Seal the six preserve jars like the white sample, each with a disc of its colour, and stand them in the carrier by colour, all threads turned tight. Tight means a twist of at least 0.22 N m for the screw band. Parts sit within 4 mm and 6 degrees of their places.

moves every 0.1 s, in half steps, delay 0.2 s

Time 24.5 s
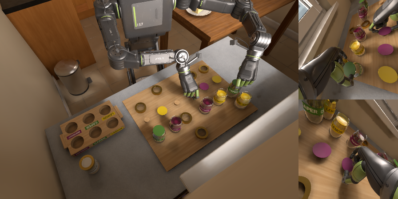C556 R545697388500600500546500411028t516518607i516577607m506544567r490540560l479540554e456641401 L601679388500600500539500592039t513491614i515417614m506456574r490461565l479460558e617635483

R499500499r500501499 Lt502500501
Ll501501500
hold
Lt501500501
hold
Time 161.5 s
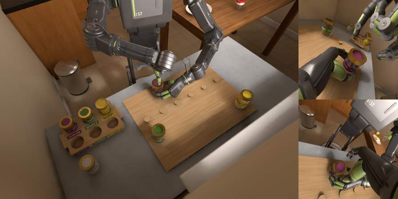C556 R502666392500600500488500599069t515505624i524589625m506588626r490540566l479539560e441608397 L504693392417550525529501596052t516485624i524417626m507418625r490457556l478459551e586667470

R496538501
R497536500e508516500
R499528501t500506500i500494500m500494500
R499518501t500512500i500488500m500488500
R499512501t500512500i500488500m500488500
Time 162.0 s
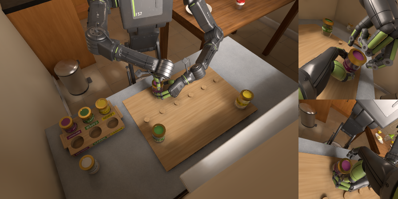C556 R501676392500600500488500599066t515506624i524587625m506587626r490540566l479539560e442613397 L504692392417550526529500596052t515485624i524418626m507418625r490457556l478459551e586667470

Rt500499500i500501500m500499500
Rt500503500i499500500m500498499r500500499l500500499
R499502499t500510499i499497499m500495498r500500497l500500497
Rt501514498i499493499m500492498l501500497
Rr500500497
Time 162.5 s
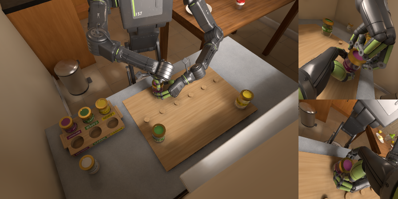C556 R501677392500600500488500599054t515514624i523582625m506583625r490540565l478539558e442614397 L504692392417550526529500596052t515485624i524418626m507418625r490457556l478459551e586667470

R499498501500508500500t501514498i500490499m500489498r500500497l501501498
R499498501500544500500l500500498
R500500500500582500500r500500497l500500498e429500498
R499500499500600500500m500489499l500500498
R497498497499604499500r500501497l500501498e404492506
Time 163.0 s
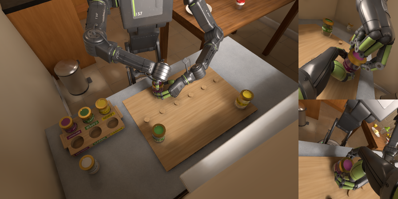C556 R502678392500600500519500598052t516514624i524581625m506582625r491540560l479540555e434615397 L504692392417550526530500596052t515485624i524418626m507418626r490457556l478459551e586667470

R497498497499602499500
R497498497499602499500t499514498l500501498
R499498496499594499500r499501498e434468515
R499498496500582497500e457446513 L500504503t499486498i499511499
R499500496499572499500
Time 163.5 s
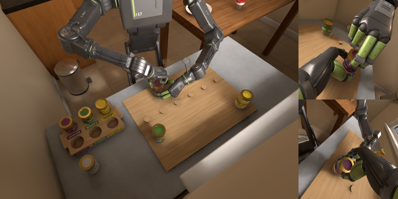C556 R502678392499600500590501543052t516514624i525581625m507582625r490541557l478541552e412610399 L504692392417550525529500596052t515485624i524417626m507418626r490457556l478459551e586667470

R497500497500560500500r500502499l500501499e496436507
R499498499500548500500
R499498499500544500500
R497500500500544500500e508470503
R497500500500548500500e489524500
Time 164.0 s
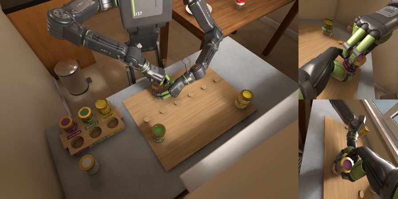C556 R501678392500600501600500490052t517514624i525581625m507581625r490543555l478542551e411593401 L504692392417550526529500596052t515484624i524417626m507418626r490457556l478459551e586667470

R496500498499558501500
R494500497499566501500
R496500496500574500500
R496500496500588500500
R497500497499600501500
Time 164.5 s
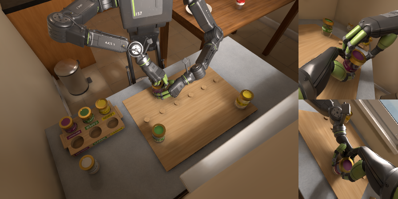C556 R501678392500600501579501439052t517513624i525580625m507581625r490543555l478542550e410602400 L504692392417550526529500596052t516484624i524417626m507418626r490457556l478459551e586667470

R496500498499602501500t498516498i498493500m500492498e583530483
R496500498499604501500
R496500498499604501500e592524490
R494500500499604501500e596518497
R494500500500606503500e589504501
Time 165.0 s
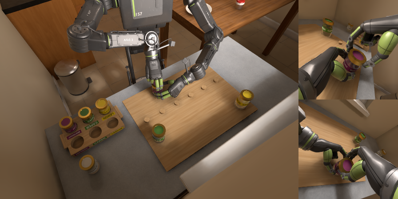C556 R502678392501600501497501400052t516512624i524579625m507580625r490543555l478542550e430611397 L504692392417550526530500596052t516484624i524417626m507418626r490457556l478459551e586667470

R496500501500604503500e579496505
R496500501500604503500e578474509 Le500500500
R494500503500590503500t500510500i500497500m500496500e563468512
R494498503500566503500t501501500i500499500m500499500e539470510
R494498503500540500500t501498500i500502500m500502500e522478506
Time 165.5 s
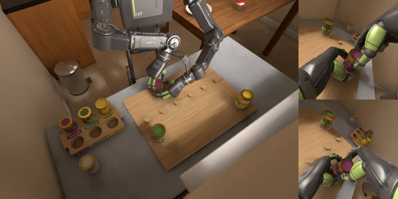C556 R502678392500600500417500444053t515511624i524579625m507580625r490543555l478542550e451607398 L504692392417550526530500596052t515485624i524417626m507418626r490457556l478459551e586667470

R496500501500518500500t501497500i500505500m500504500
Rt500494500i500510500m500508500r500499502l500499501
Ri500508500r500498504l500499503
Rt500498500r500497505l501498506
Rr500499506l501499504 Lt498478495i498515498m499513497r499500501
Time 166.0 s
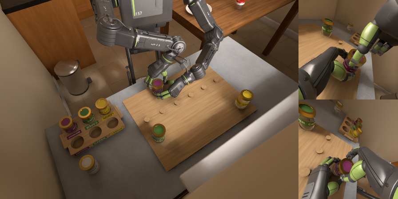C556 R501678392500600500409500459068t515504624i524588626m507587625r490542557l478541552e454605399 L504692392417550526530500596052t515485624i524417626m507418626r490457556l478459551e586666470

Rt500501500r500499503e496516498 Lt499470492i498519497m499517496
Rr500500502l500500502e490534495 Lt499469492m499518496
R497498503500484500500r500500502e480534497 Li498519497
R497496500499444499500r500500502 Lr500500499
R497500500500412500500r500500502l500500502 Lt500469492
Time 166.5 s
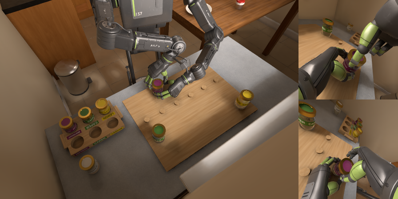C556 R501678392500600500411500455069t515505624i524589626m507588625r490540563l478540557e452609399 L504692392417550526530500596051t515484624i524418625m507418625r489457556l478459551e586666470

R497496500500400500500r500500502
R499498501499398499500
R499498501499398499500l501499501e432466498
R499498501500398500500
R499496501500398500500
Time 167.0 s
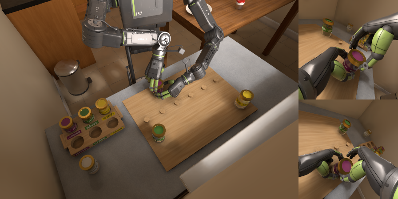C556 R501678392500600500482500402069t515505624i524589626m507588625r490540566l478540559e437602397 L504692392417550526530500596051t515484624i524418625m507419625r490457556l478459551e586666470

R499498501499400499500e415478512
R500498500499398499500
R500498500500400500500e434472518
R499498501500404500500
R500498503501414499500e497442514
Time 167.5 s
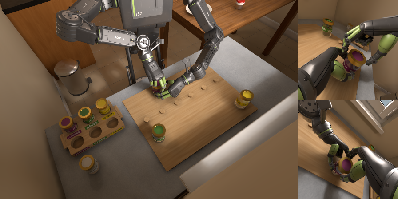C556 R501678392499600500571501430069t515505624i524589626m507588625r490540566l479539560e415595400 L504692392417550526530500596051t515484624i524418625m507419625r490457556l478459551e586667470

R501496499501442499500
R503494497500468497500
R501498499501478499500
R498500504503480500500e545454510
R500498503500482500500e542460510
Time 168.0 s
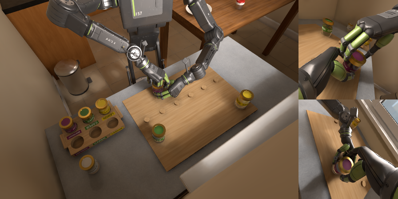C556 R501678392500600500597500475069t515505624i524589626m507588625r490540566l479539560e419582403 L504692392417550526530500596051t515485624i524418625m507419625r490457556l478459551e586666470

R503498497497482500500
R501498499497480500500
R496498501500480500500
R496498501500480500500e455566490
R497498503500478500500
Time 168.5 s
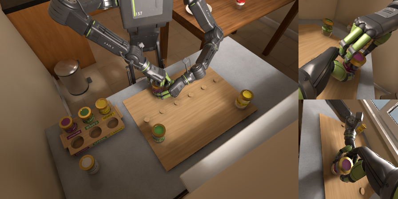C556 R502678392500600500600500493069t515505624i524589626m507588625r490540566l479539560e416586402 L504692392417550526530500596051t515485624i524419625m507419625r490457556l478459551e586666470

R499500501500460500500e466588493
R500498500499440501500e476616492
R497500500500430500500e502606493
R497498500500416500500
R500500506500402500500
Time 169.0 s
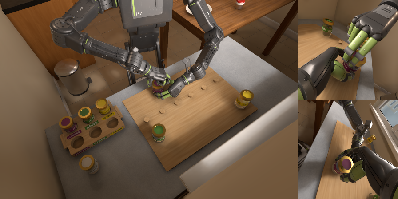C556 R501678391500600500593500536069t515505624i524589626m507588625r490540566l479539560e410610400 L504692392417550526530500596051t515485624i524419625m507419625r490457556l478459551e586666470

R503496503500398500500
R500498503499396501500e598510487
R500498503499396501500
R500498503499402501500t500506500i500495500m499494500e598494499
R500498503499428501500t500512500i500489500m499488500
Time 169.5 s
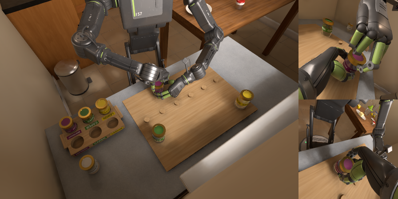C556 R501678392501600501525499597069t515505624i524589626m507588625r490540566l479539560e432617397 L504692392417550526530500595051t515485624i524419625m507419625r490457556l478459551e586666470

R499496501499460501500t499512500i500489500m500488500
R497498500497482503500t500501500i499500500m500499500
Rt500510499i499497500m500496499r500500498l500500498
Rt502523496i499491499m500489497r500500497
Rt502530493i499485498m500484496r500500497l501500497
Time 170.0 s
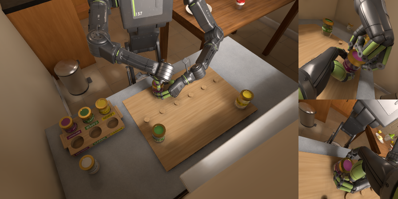C556 R502678392500600501488499599054t515513624i524582626m506583626r490540566l479539559e442616397 L504692392417550526530500596051t515485624i524419625m507419625r490457556l478459551e586667470

R497498500499508499500r500500497
R497498500499544499500t503532492i498481497m500479495r500500497l501500497
R497500500500582500500r500500497e431502497
R497500500500600500500r500500497l500500498
R497498497499604499500r500500497l500500498
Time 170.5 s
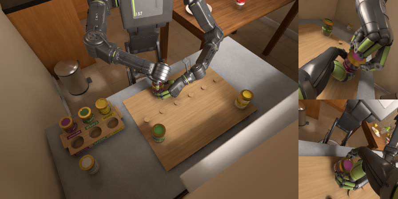C556 R502678392500600501519500598051t515516624i524581625m506582625r490540561l479539555e434617397 L504692392417550526530500596051t515485624i524419625m507419625r490457556l478459551e586667470

R499498496499606499500e405490513
R499500496499606499500t502531492r499501498l500501498
R497500497499594499500e436464514
R497498497499584499500e456448511
R499498496499576499500t499531492m500481495r500501499l500501499
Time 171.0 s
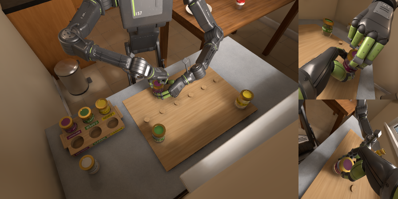C556 R502678392499600500591500542051t518515624i524581625m506582625r490541557l479540552e411612400 L504692392417550525529500596051t515485624i523418625m507419626r490457556l478459551e586666470

R499498496499564499500e494440505
R497498497500556500500
R496500498500552500500i498482497r500502499l500501499e497486503
R496500498500554500500e486532502
R494500497500564500500
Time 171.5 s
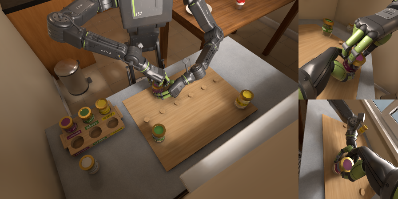C556 R501678392499600501599501484051t518515624i524581625m507582625r490542556l478541551e408600401 L504692392417550526529500596051t515484624i523418625m507419626r490457556l478459551e586666470

R496500496497574500500
R497500497497584500500t498531492i498483497
R497500497497594500500
R496500496499602501500
R496500496500604500500i498485498m499483496e580530482
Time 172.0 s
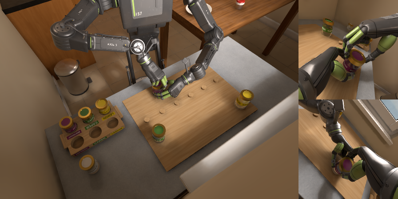C556 R501679392500600501563501423051t517514624i525580625m507581625r490543556l478542550e411611400 L504692392417550526529500596051t515484624i523418625m507419626r490457556l478459551e586667470

R497500497499606501500
R496500498499606501500e598528493
R494500500499586501500t498532493i498487498m500485497e579502497
R494500500499556501500t499531493e554486499
R494498500497532503500i498488498e531478498
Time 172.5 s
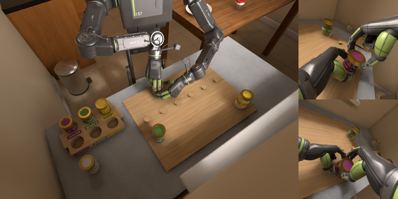C556 R502679392501600501477501403051t516513624i525578625m506580625r490543556l478542550e434617397 L504692392417550526530500596051t515484624i524418625m507418626r490457556l478459551e586666470

R492498500499526501500t500530494m500486497e527472499
R493500498499524501500i498489499
R494500500499524501500
R494500500500524500500t502530494e516502502
R494500500500524500500
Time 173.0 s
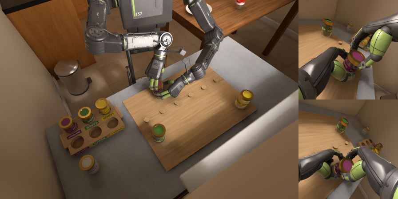C556 R502679392500600500453500412051t513512624i525578625m507580625r490543556l478542550e441614397 L504692392417550526530500596051t515484624i524418625m507418626r490457556l478459551e586667470

R494500500499524501500e521488502
R493500501499526501500t505529494e521484502
R493500501500526500500t506529494e518484502
R493500501501524501500t507529495m499486497e518484502
R493500501501522501500t508529495i497491499
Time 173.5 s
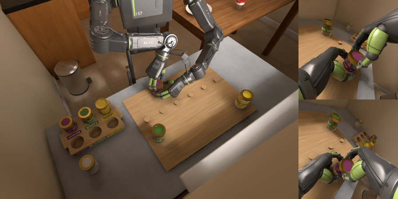C556 R502679392501600500435500424051t511512624i525578625m507580625r490543556l478542550e446611397 L504692392417550526530500595051t514484624i524418625m507418626r490457556l478459551e586666470

R494500503500516500500t510529495m498487497e508496500
R499498501500498500500e501498499 L499496501500500500500
Re497504500
R496498501t511528495
hold
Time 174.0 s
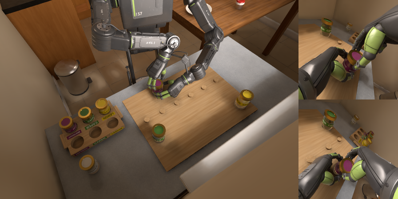C556 R502679392500600500431500428051t512513624i525578626m506580625r490543556l478542550e448610398 L504692392418550527531500595051t512483624i524418626m507418626r490457556l478459551e586666469

Lt504470492m499519495
L499500501t504474494i499517498m499516496
R497498500500496500500t510525496i497492499m500489498 L500500503t501489499i500507500m500507499
R497498500500488500500t510523496 L501498504t500501500i500499500m500499500
R497498500499484499500t509522497i498493499m500490498 L501496501t500503500i500498500m500498500
R497496500499482499500t505521497m500492498 Lt500505500i500496500m500497500
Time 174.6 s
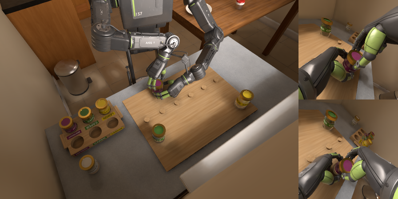C556 R502679392500600500433500425052t515512624i524578626m506580625r490543556l478542550e447609398 L504692392418550527531500595052t512483624i524416626m507416626r490457556l478459551e586666469

R497486500500486500500t500520497 L506494500t501515500i500490500m500491499r500501504l500501503
R496474498t497519497 L510492499t502512500i499489499m500491498
R478468488500496500500 L517486495t502507500i500496499r501503504l501502506
R456468470500492500500t497518498 L524482494i500504500m500502500r500501505l501501504
R429472451499486499500i499492499e411470499 L529480487500498500500t501499500r500501505l501500502
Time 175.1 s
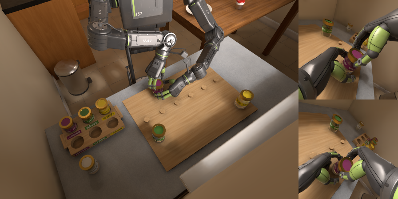C556 R501676391500600500442500418052t520513624i524580626m505580625r490543556l478542550e442606397 L506691392417549526530500595077t513497624i524405625m507406625r490458559l478460554e587666470

R410480437499480499500t498518498e391468507 L529478478500496500500m500504500r500499503l500500502
R400484429500476500500m501492498e378474516 L525482457499484499500m500502500r500500502
R400484429500474500500e379484526 L516488433500468500500r500500502l500500502
R407486434499474501500e392494531 L509490417501456499500
R417490441499474501500e408496534 L504494417501448499500
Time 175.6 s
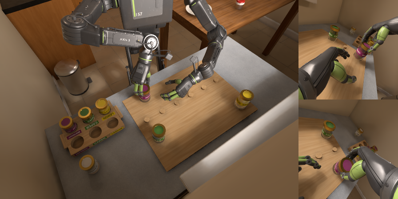C556 R479670375500600501458501409052t517513625i524580626m505580625r490543556l478542550e412599400 L514686383415550518521500598072t514497624i524410626m507410625r490460565l478461558e589663467

R424492445499476499500e417500537 L501494419500446500500
R431492453499478499500t499517497e428500538 L498494428499450501500
R436490456499478501500 L495492431497452500500
R435490454499478501500 L496494429499450499500e401558489
R424492445500474500500 L499492421500450500500e379550480
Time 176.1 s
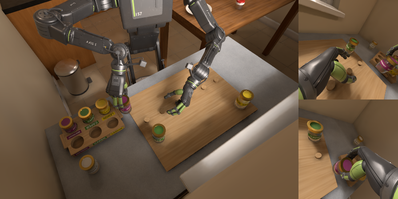C556 R457669359500600501480501402052t517513625i524580626m505581625r490543556l478542550e391599410 L515685359416550479476500597072t515497624i524410626m507410625r490460566l478461559e580666461

R410494434500470500500 L500496415500452500500e378528467
R402494428497470500500 L498498433500466500500
R400494429497470500500 L501498460500480500500
R404492431499470501500 L503496483
R407490431499472501500 L503496497500496500500
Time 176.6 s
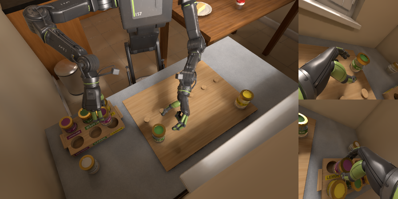C556 R433669341500600501506501400052t516513624i524580626m506581625r490543556l478542550e378602419 L515684338429550450442500582072t515497624i524410626m507410625r490460566l478461559e556672455

R410492434497478500500t499517498
R417496441497482500500
R439498459499488501500
R467496476499494501500e519508482
R487494493e512500489
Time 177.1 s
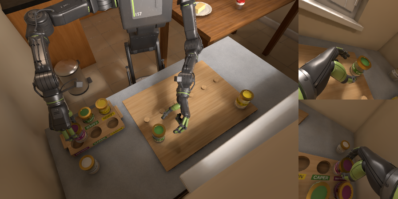C556 R409668322501600500527500404052t515513624i524580626m506581625r490543556l478542550e380607417 L515684337431550448440500580072t515497624i524410626m507410625r490460566l478461559e555672454

R497494500
hold
hold
hold
hold
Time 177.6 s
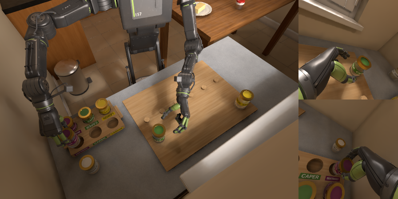C556 R406668319500600500529500404052t515513624i524580625m506581625r490543556l478542550e381606416 L515684337431550448440500580072t515497624i524410626m507410625r490460566l478461559e555673454

hold
R505494506
hold
R504492504
hold
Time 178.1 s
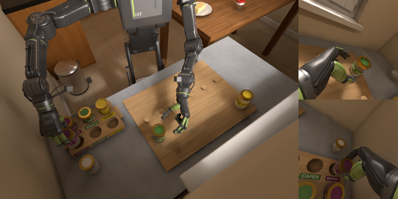C556 R406668320500600500529500404052t515513624i524580625m506581625r490543556l478542550e381606416 L515684337431550448440500580072t515497624i524410626m507410625r490460566l478461559e555673454

Rt502518498i499493499
R503496503500498500500
hold
hold
R503494506
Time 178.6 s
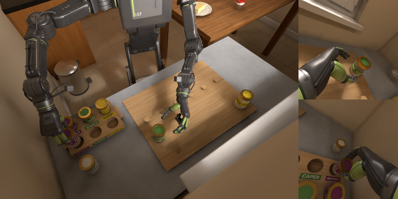C556 R406668320500600500530500404052t516513625i524580625m506581625r490543556l478542550e382606416 L515684337431550448440500580072t515497624i524410626m507410625r490460566l478461559e555673454

L499498501
R503498506 L493504498
R505504506 L485510492
R508510509 L475514485
R508512509 L471518481
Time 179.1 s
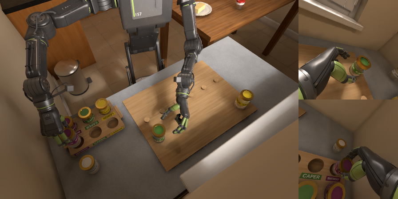C556 R407669320500600500530500404052t516513625i524580625m506581625r490543556l478542550e381607416 L514685336431550448440500580072t515497624i524410626m507410625r490460566l478461559e553672453

R505518506 L469520479
R503522503 L471520481e472480474
R503522503 L476516484e482478475
R503520503 L483510488t500490501i500507500m500508500e485482478
R501514504 L489506494t500486501i500511500m500512500e491486484
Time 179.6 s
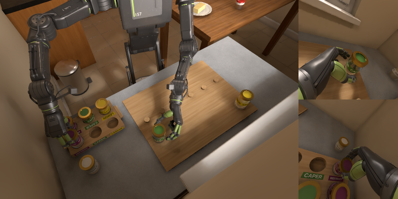C556 R407675321500600500530500405052t516513625i524580625m506581625r490543556l478542550e382609416 L505691330431550448440500580072t515497624i524410626m507410625r490460566l478461559e546668447

R501508504t500511499i499495500m501494499 L493500498i500511500m500512500e495488489
R501504504t500503500i500499500m500498500 L497498500t500491500m500506500e496492493
Rt500499500i500502500m500502500 Lt501498499i500500499m500501499r500500499
R501500504t500497500i500504500m500504500 Lt501491499i499502500m500503499r500500497l501500498
Rt500493500i500506500m500506500r500499501l500500501 Lt501485498i499506499m499507498
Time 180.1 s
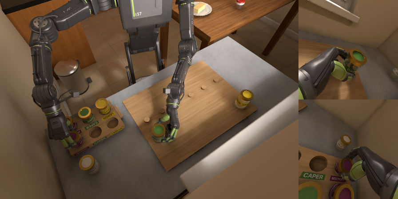C556 R408679321500600500530500405054t516512625i524581626m506582626r490543556l478542550e382611415 L503693328431550448440500580054t514488625i524419626m507419626r490460566l478461559e545667446

Rt500492500i500507500m500506500r500498504l500498503 Lt501487499r500500497l501499497
R501492504t499495500i500504500l501497504 L501494504t501484498i500509499m500510498r500500497
R501478504m501501500r500499506l501499504 L501486510500502500500m500510499r500500497l500500498
R507466507500498500500r500499505l501500502 L501476521499506501500r500500497l500500498e532500502
R524464519500488500500r500499504l500500502 L499472551499516501500t502484498r500500497l500500498e569502515
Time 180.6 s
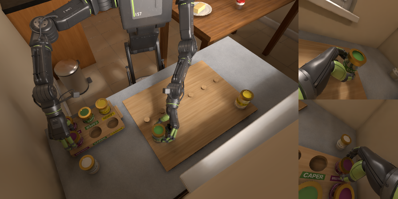C556 R408679321500600500530500405069t515504625i524589626m506589626r490541559l478539554e382610416 L503693328431551448440500580052t514486624i524419625m506419625r490460562l479460556e545667446

R544468535500474500500t500501500r500500502 L501474579500530500500
R568470551500454500500r500500502l500500502 L500478602500546500500t503484498r500499497l500499498
R579476560500442500500r500500502 L498482609500554500500
R568484551500446500500l500500502e500500500 L500490593500550500500
R550490538500456500500 L502496572500542500500r499499499l500499499e579436494
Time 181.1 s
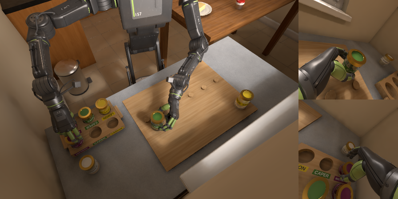C556 R419671329500600500554500416069t515505625i524589626m507589626r490540565l478540557e378608419 L501687347420550468463500593052t514487625i524419625m506420625r490459557l478459552e572664452

R544494532500460500500 L504498562500538500500e558446495
R546494534500458500500l501500501 L502500567501538501500e541470505
R550490538500452500500 L502502575500540500500r500498499e523500522
R554490543500446500500 L500506585499542501500e510520531
R560490546500438500500 L499510581497538503500e502526531
